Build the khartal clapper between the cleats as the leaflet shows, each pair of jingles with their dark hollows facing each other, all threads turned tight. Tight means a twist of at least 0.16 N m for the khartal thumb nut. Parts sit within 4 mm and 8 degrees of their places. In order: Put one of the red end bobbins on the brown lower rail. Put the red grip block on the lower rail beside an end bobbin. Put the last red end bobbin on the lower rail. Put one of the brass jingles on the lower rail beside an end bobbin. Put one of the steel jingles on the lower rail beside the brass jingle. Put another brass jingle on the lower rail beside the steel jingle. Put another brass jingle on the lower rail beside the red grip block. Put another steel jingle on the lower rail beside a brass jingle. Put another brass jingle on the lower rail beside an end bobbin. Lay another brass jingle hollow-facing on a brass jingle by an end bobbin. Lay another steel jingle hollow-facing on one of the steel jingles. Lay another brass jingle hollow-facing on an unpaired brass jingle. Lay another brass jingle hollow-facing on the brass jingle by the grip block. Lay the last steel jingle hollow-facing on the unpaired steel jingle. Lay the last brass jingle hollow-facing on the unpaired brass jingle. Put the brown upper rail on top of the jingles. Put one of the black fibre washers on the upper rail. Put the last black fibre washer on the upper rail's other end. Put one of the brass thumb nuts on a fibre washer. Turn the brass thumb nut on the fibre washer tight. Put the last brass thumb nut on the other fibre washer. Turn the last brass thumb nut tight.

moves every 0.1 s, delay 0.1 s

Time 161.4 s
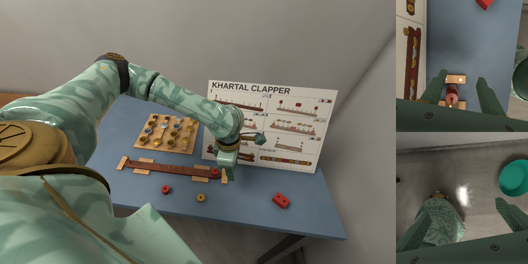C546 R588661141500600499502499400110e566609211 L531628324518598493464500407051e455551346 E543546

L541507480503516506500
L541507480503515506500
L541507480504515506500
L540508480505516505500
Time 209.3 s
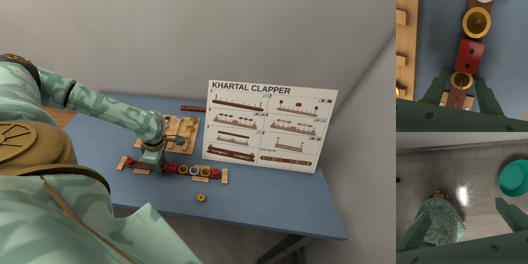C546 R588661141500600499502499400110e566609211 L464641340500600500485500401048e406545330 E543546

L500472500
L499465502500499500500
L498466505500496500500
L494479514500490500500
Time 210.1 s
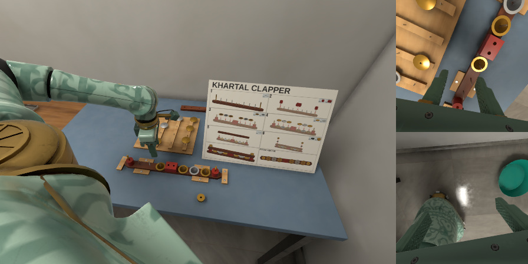C546 R588661141500600499502499400110e566609211 L459627352500600500513500401048e399541325 E543546

L488502527501482500500
L488502527500482500500
L488503526500482500500
L488504526500482500500
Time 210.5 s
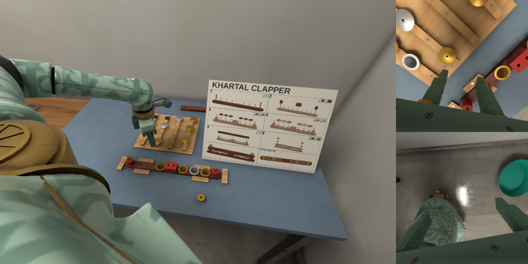C546 R588661141500600499502499400110e566609211 L453628364500600500540500408048e401541326 E543546

L487505526501482500500
L487506526501482500500
L488506525500482500500
L488507525500482500500
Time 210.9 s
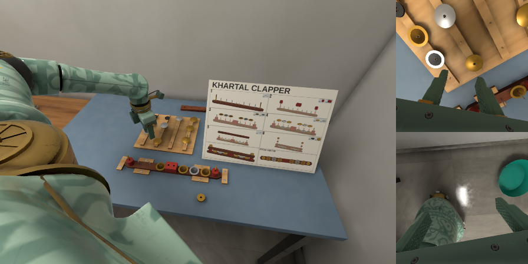C546 R588661141500600499502499400110e566609211 L448631375500600499563500423048e404542329 E543546

L488508525501482500500
L489507522501485500500e510500509
L492505516501488500500
L497502510
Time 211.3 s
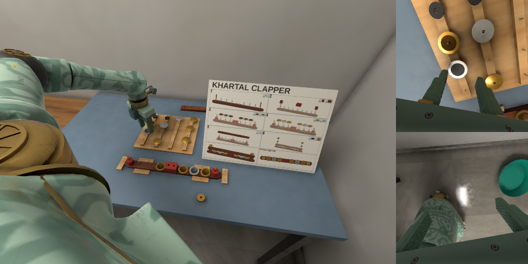C546 R588661141500600499502499400110e566609211 L444634385500600500579500439048e409543332 E543546

L498501503500498500500
L500499500
hold
hold
hold
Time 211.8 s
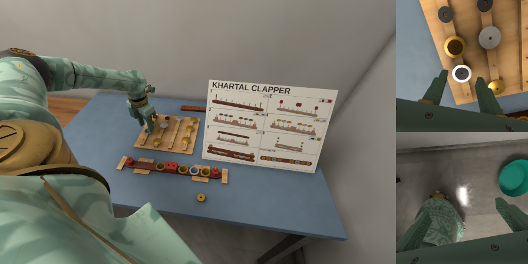C546 R588661141500600499502499400110e566609211 L443634385500600500581500441048e409543333 E543546

L500506500
L500511500
L500513500
L500512499
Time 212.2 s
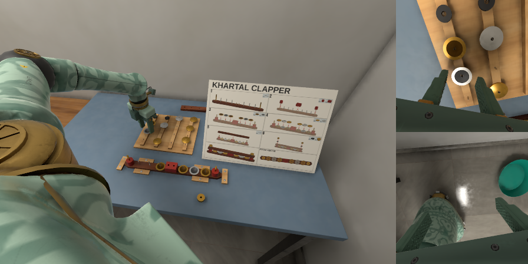C546 R588661141500600499502499400110e566609211 L443638385500600500581500441048e411544334 E543546

L500507499
hold
hold
L500499500500500500460
L500499500500500501460
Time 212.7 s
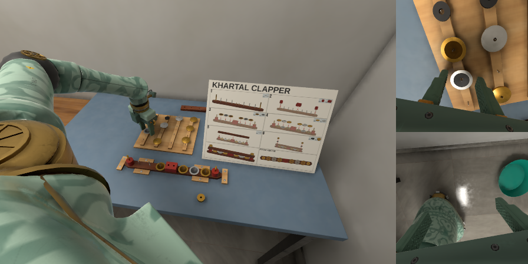C546 R588661141500600499502499400110e566609211 L443640385500600500581500441048e411545334 E543546

L500500500501500500464
hold
L499500500500500500500
hold
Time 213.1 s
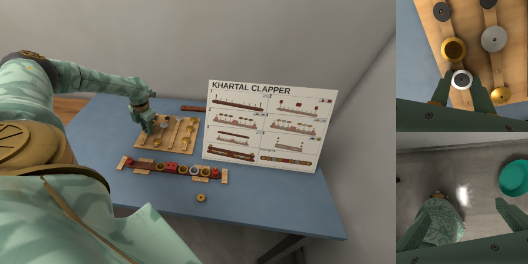C546 R588661141500600499502499400110e566609211 L443640385500600501581500441033e411545334 E543546

hold
L501486498500501500500
L501473495500503500500
L503474487500509500500
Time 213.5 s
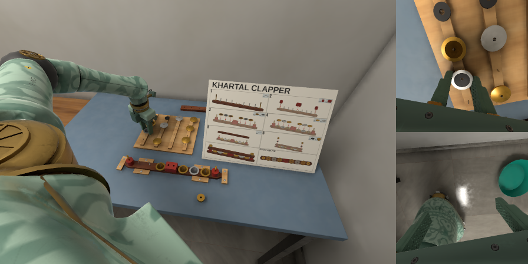C546 R588661141500600499502499400110e566609211 L444636385500600501580500440033e408543332 E543546

L505484478499515500500
L506490474499518500500
L506493473499519500500
L506493473500519500500
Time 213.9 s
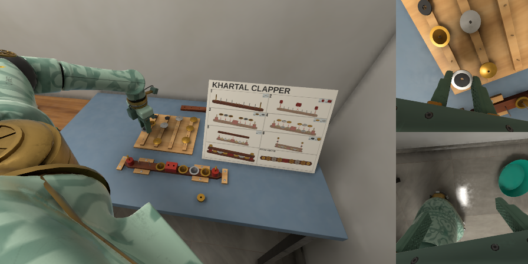C546 R588661141500600499502499400110e566609211 L446629376500600500564500423033e402542327 E543546

L506494473500519501500
L506495473499519501500
L506495473499519500500
L507496474500519500500
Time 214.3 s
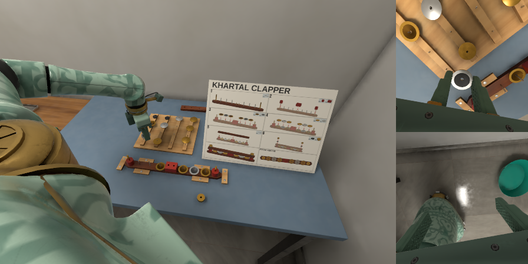C546 R588661141500600499502499400110e566609211 L448627364499600500540501408033e397541322 E543546

L506497473500519500500
L506499473499519500500
L506500473499519500500
L506501473499519500500e495502495
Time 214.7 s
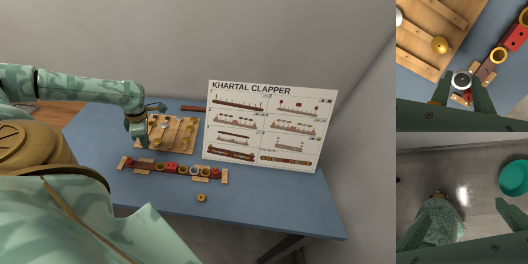C546 R588661141500600499502499400110e566609211 L451626352500600501511501401033e394540319 E543546

L506503474500518500500e496502496
L505511479500514500500e501502500
Re500499500 L503519486500509500500e504503505
L501515493499505500500
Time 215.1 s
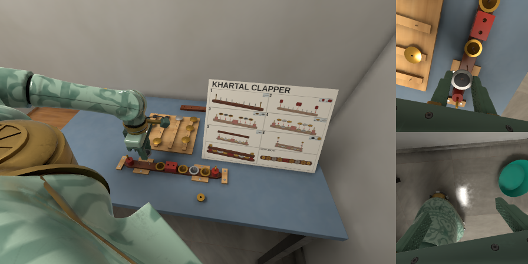C546 R588660141500600499502499400110e566609211 L453629342500600500488500401033e394541319 E543546

hold
L500500499
hold
hold
hold
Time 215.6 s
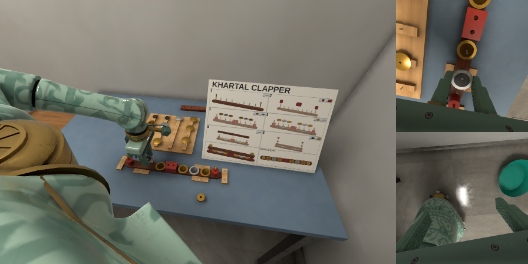C546 R588661141500600499502499400110e566609211 L453632341500600500485500401033e394541320 E543546

L500500500
L501501501
L501504501
L500508500
L500510499
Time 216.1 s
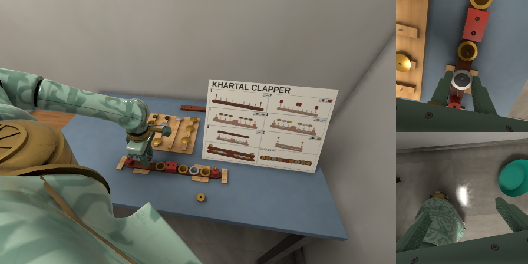C546 R588661141500600499502499400110e566609211 L454634342500600500485500401033e395541321 E543546

L500512499
L500515500
L500517500
L499511500
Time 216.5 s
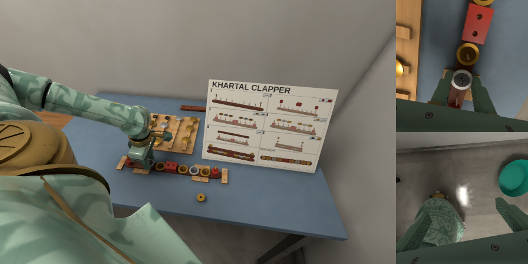C546 R588661141500600499502499400110e566609211 L454640341500600500485500401033e398542324 E543546

hold
hold
L500500500
L500500500500500500515
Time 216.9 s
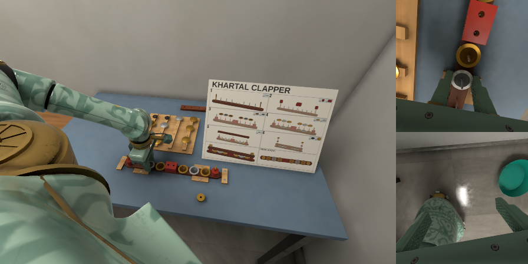C546 R588661141500600499502499400110e566609211 L454641342500600500485500401033e399543324 E543546

hold
hold
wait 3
L500486500
L500472500
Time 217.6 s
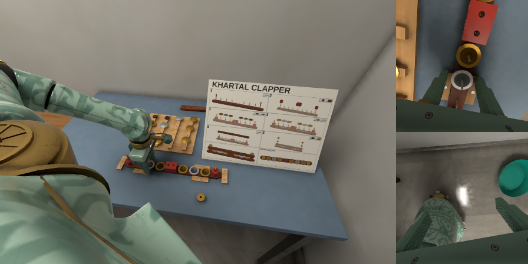C546 R588661141500600499502499400110e566609211 L453640341500600500485500401048e397542323 E543546

L500465502501498500500
L499466506500496500500
L498479516500490500500
L496493525500484500500
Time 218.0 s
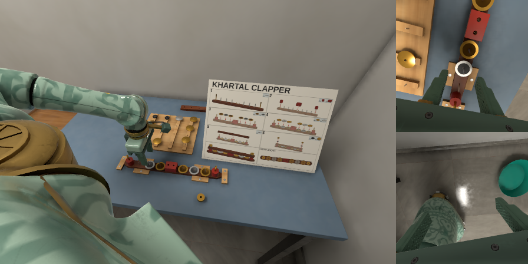C546 R588661141500600499502499400110e566609211 L453626344500600501490501401048e393540318 E543546

L496501529500482500500
L496502530500482500500
L495502529500481500500
L495502528500481500500
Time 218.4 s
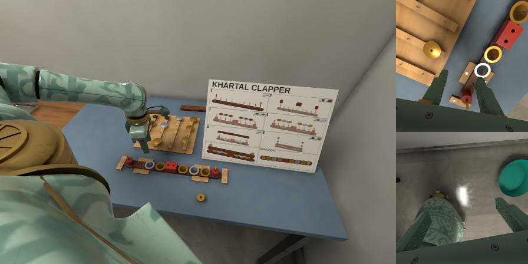C546 R588661141500600499502499400110e566609211 L452627356500600500517500401048e397541322 E543546

L496503529500482500500
L496503529501482500500
L495504529501482500500
L495504528500482500500
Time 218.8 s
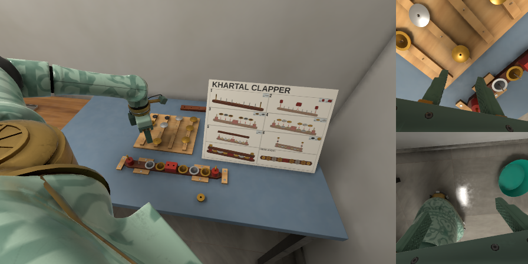C546 R588661141500600499502499400110e566609211 L450628369500600500543500410048e402542327 E543546

L496504528500482500500
L496504529501481500500e514499512
L495504529501481500500e517499513
L495503529501482500500
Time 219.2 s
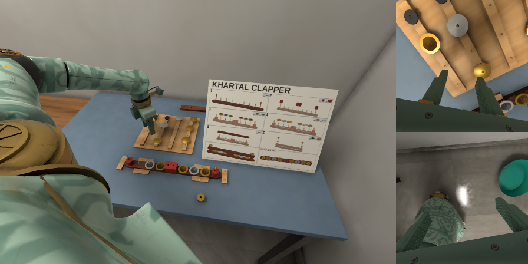C546 R588661141500600499502499400110e566609211 L448631382500600500567500426048e409543333 E543546

L495505528501482500500
L496506528501482500500
L497505524501485500500
L497504518501488500500
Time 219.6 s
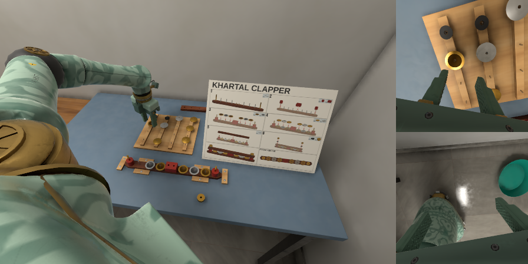C546 R588661141500600499502499400110e566609211 L446634394500600500584500446048e417545338 E543546

L498502510
L500500503500498500500
hold
hold
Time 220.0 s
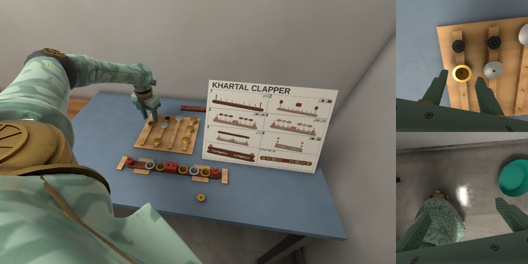C546 R588661141500600499502499400110e566609211 L446634398500600500589500454048e420546339 E543546

hold
hold
L499500500
hold
hold
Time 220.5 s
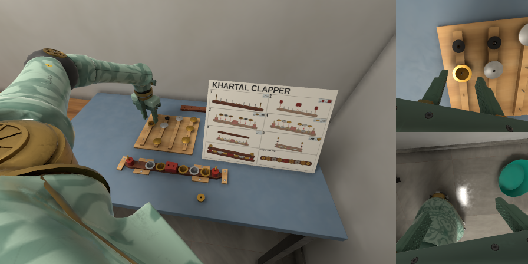C546 R588661141500600499502499400110e566609211 L445635398500600500589500454048e420546339 E543546

hold
L500505499
L500511499
L500514499
L500512500
